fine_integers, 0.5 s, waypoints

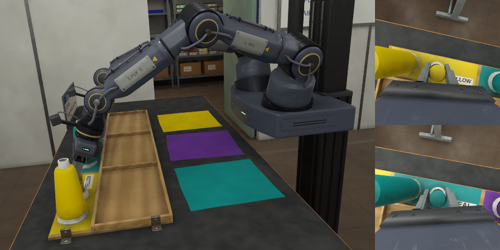R 730 -9 63, 41 10 -91, 26 -96 1, 40. L 730 297 64, 42 6 -90, 12 -99 -1, 35. Base. Camera 559 1155 470, -15 -94 -32, -98 18 -5
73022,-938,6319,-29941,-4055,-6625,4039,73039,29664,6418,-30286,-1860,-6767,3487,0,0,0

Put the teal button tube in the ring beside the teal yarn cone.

72983,-988,6319,-29899,-4029,-6709,5705,73035,29514,6342,-30327,-1864,-6769,5687,-3,12,3
